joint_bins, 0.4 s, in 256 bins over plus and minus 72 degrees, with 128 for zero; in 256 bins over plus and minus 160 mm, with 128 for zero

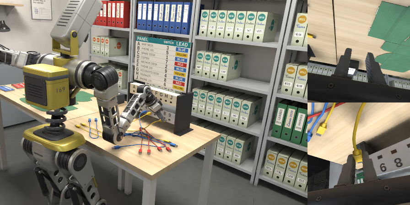R joints 12 -2 3 120 -21 -99 23, 456 -302 112, 47 -34 -82, 59 81 0, 15. L joints 68 101 -78 129 76 -53 24, 379 378 185, 49 -9 -87, 18 98 0, 29. Torso joints 443. Base. Camera -805 -940 647, 84 46 -30, 50 -86 7

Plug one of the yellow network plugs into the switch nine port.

129 138 134 121 162 137 99 0 128 128 128 128 128 128 128 67 128 128 128 128
